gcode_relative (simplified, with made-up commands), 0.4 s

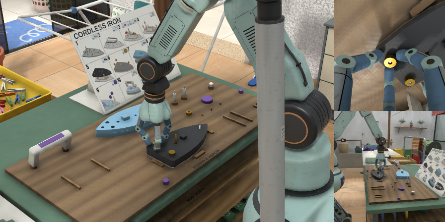R 391 58 62, 0 0 -100, -93 -37 0, 25, tips 0 -20 147, 18 11 147, -18 10 146. Base. Camera -476 990 912, 57 -65 -50, -75 -66 0

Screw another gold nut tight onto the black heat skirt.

G91 G1 X-1.3 Y-0.5 Z1.0 A0.0 B0.0 C35.2 S26.3
M100 (middle) -0.8 0.6 1.0
